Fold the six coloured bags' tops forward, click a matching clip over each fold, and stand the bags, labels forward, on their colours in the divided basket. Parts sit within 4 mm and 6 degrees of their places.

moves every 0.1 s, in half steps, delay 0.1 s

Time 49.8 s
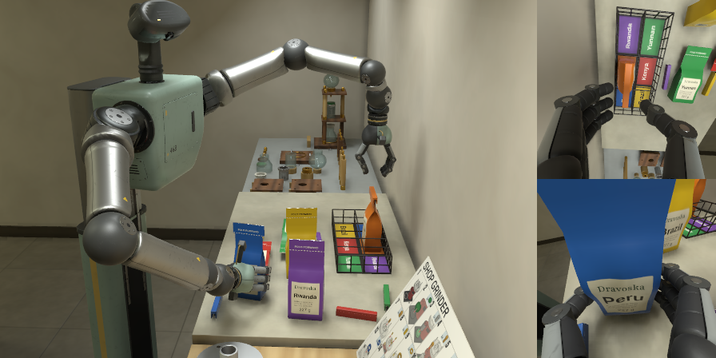C519 R484694596529543586595501468076t500448645i523542647m500542647r477542647e423615489 L581641670500600500400500507038t500529645i523473647m500473647r477473646e519556709

Rt500497500i500503500m500503500r500503500
R494500501t500493500i500510500m500509500r500509500
R494498501t500490500i500513500m500513500r500513500
Rt500490500i500513500m500513500r500513500
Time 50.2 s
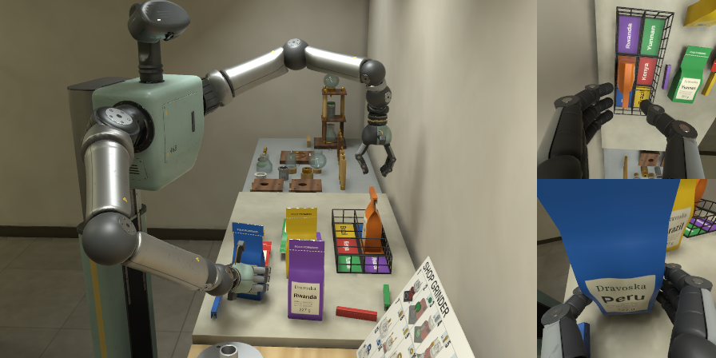C519 R483694596529543586595501468082t500446645i523546647m500545647r477546647e422615489 L581641670500600500400500507038t500529645i523473647m500473647r477473646e519555709

R495496496t500490500i500512500m500512500r500512500
R490486483t500489500i500511500m500511500r500511500
R486474464m500508499r500508499
R482464450t500497500
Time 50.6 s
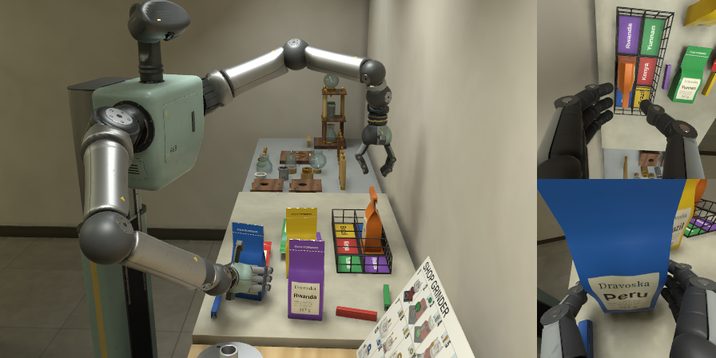C519 R482693594529543586595501468110t500434645i523562647m500561647r477561647e420613488 L581641670500600500400500507038t500529645i523473647m500473647r477473646e519555709

R480462447t500501500
R486474464t500502500m500501500r500501500
hold
hold
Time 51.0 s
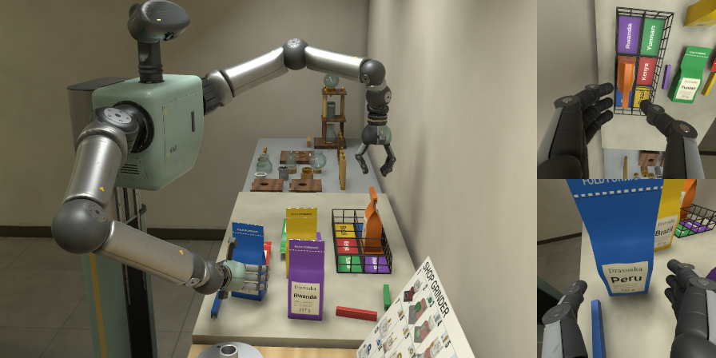C519 R478686584529543586595501468116t500432645i523565647m500566646r477566646e411606484 L581641670500600500400500507038t500529645i523473647m500473647r477473646e519555709

hold
hold
hold
hold
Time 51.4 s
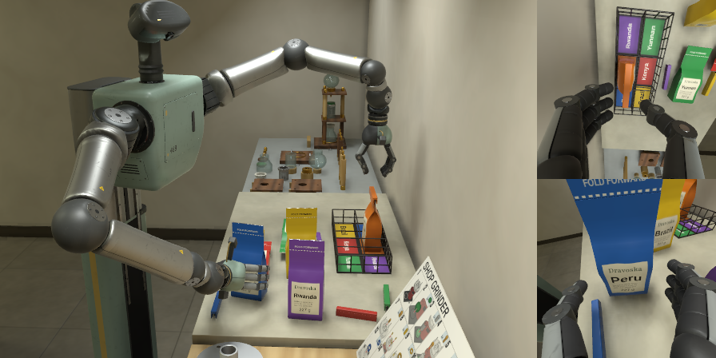C519 R478686584529543586595501468116t500432645i523565647m500566647r477566647e411606484 L581641670500600500400500507038t500529645i523473647m500473647r477473646e519556709

R497500502
hold
hold
hold
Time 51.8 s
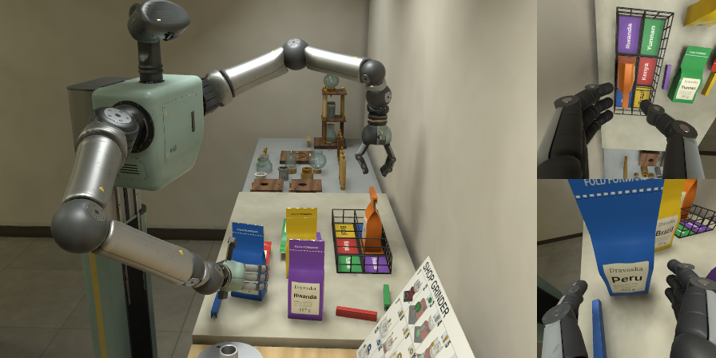C519 R478687584529543586595501468116t500432645i523565647m500566647r477566647e411606484 L581641670500600500400500507038t500529645i523473647m500473647r477473646e519555709

R497480476492500502500t500503500i500498500m500497500r500497500 L467496484500512500500
R496458446484500505500t500507500i500494500m500493500r500493500 L434496467500528500500
R496442419473500509500t500510500i500491500m500490500r500490500 L407496453501540497500e480474521
R500434398463500513500t500510500i500490500m500489500r500489500 L391498442500546500500e480470514
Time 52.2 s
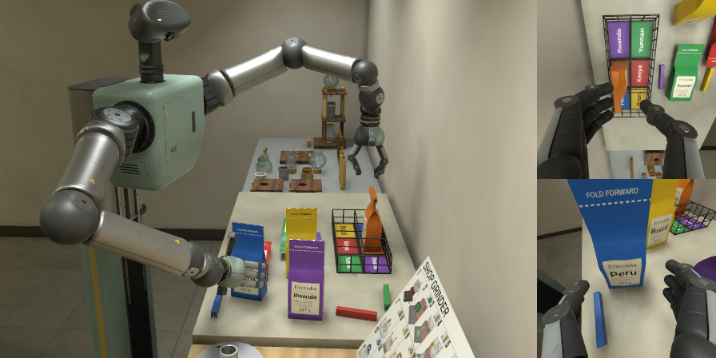C519 R478681577528550582595501468107t500437645i523561647m500561647r477561647e406601483 L572641665500600500402500520038t500529645i523473647m500473647r477473646e518555712

R504428389455500515500t500508500i500490500m500489500r500489500 L384502438500552500500e487478505
R507430386450500518500t500506500i500490500m500489500r500489500 L388504436500558500500
R508432388448498519500t500506500i500490500m500489500r500489500 L393504438499562503500
R509432390448498519500t500507500i500490500m500489500r500489500 L395504437499566503500
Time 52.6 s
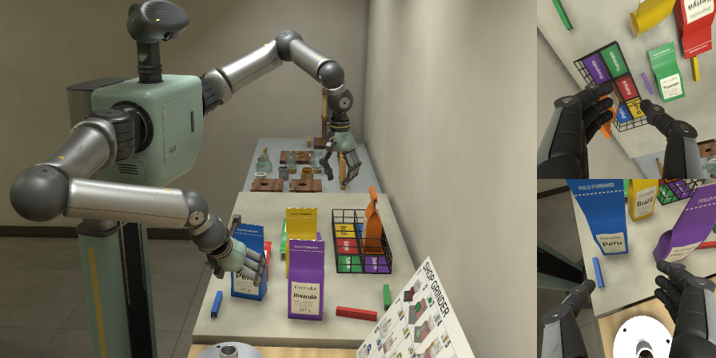C519 R479667552521577561594500467085t500445645i523549647m500548647r477548647e397589482 L548642652501600500418501557038t500529645i523473647m500473647r477473646e514549715

R509432390446500518500t500508500i500489500m500488500r500488500e552456497 L397504433501572502500e507480461
R510434392446500518500t500509500i500489500m500488500r500488500e564450499 L401504431501572502500e509476448
R510442408455500515500t500509500i500489500m500488500r500488500e562450503 L416504441499560503500e510482450
R511452424466500513500t500509500i500489500m500495500r500495500e552448506 L430506453498548501500e508490455
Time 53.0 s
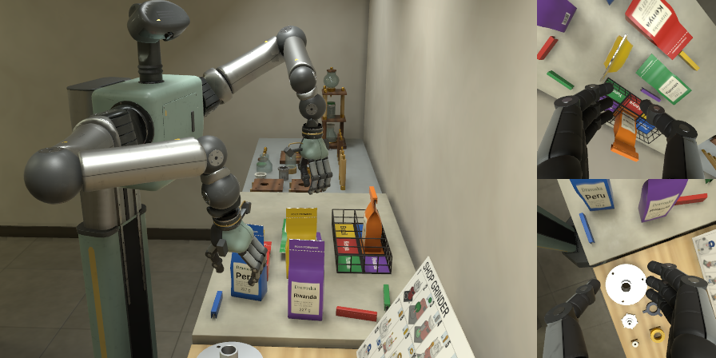C519 R481653528510595528594500467064t500453645i523537647m500534647r477534647e404581482 L527643637501600501457499590038t500529645i523473647m500473647r477473646e515545707

R512456430469498511500t500509500i500494500m500495500r500495500e547432512 L435506457498542501500
R512458435469498511500t500510500i500495500r500496500e540418516 L423508453498544501500
R511456433468500509500t500511499i500497499m500497500e538410524 L402510442500552500500e515500424
R505468450478500506500t500502499i500497499e526436520 L395512437500552500500e513502408
